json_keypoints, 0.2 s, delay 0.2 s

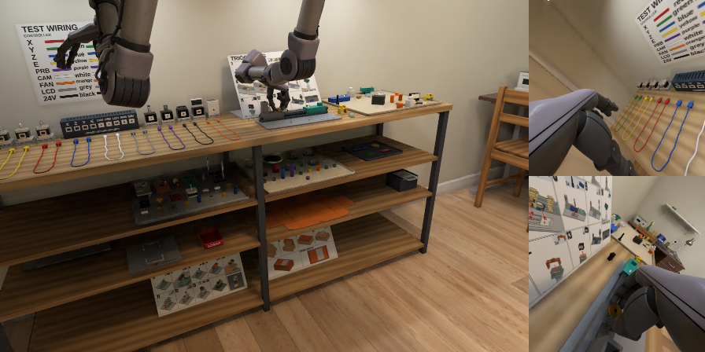R 457 -372 911, 0 0 -100, -19 -98 -1, 19, tips 14 30 124, 22 64 125, 5 64 125, -12 41 58, -27 38 54. L 472 334 1140, 12 23 -97, -62 -74 -25, 96, tips 15 12 123, 26 -105 124, 5 -106 125, -16 -106 122, -40 -102 103. Base. Camera -724 543 1236, 75 -53 -39, -59 -81 -5
{"right": {"points": [456.0, -372.4, 1030.8, 460.2, -352.8, 910.9, 452.9, -391.0, 910.7], "thumb": [13.8, 29.9, 123.9], "index": [22.0, 63.9, 124.6], "middle": [5.0, 63.7, 124.9], "ring": [-11.5, 40.5, 58.3], "little": [-27.2, 37.9, 54.0]}, "left": {"points": [457.8, 306.8, 1256.4, 435.9, 291.2, 1125.8, 508.0, 377.2, 1155.0], "thumb": [15.0, 12.0, 123.1], "index": [25.9, -105.4, 124.4], "middle": [5.0, -106.2, 125.3], "ring": [-16.1, -106.3, 121.7], "little": [-39.7, -102.0, 103.2]}, "base": [0.0, 0.0, 0.000]}

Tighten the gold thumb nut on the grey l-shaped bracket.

{"right": {"points": [458.3, -373.1, 1031.8, 464.3, -362.3, 911.8, 451.4, -382.9, 911.7], "thumb": [16.2, 39.3, 121.7], "index": [22.1, 60.5, 123.8], "middle": [5.0, 58.5, 122.9], "ring": [-11.4, 41.0, 57.2], "little": [-27.3, 39.3, 51.9]}, "left": {"points": [458.3, 306.9, 1256.6, 436.3, 291.1, 1126.1, 508.5, 377.2, 1155.1]}, "base": [0.0, -0.2, 0.000]}
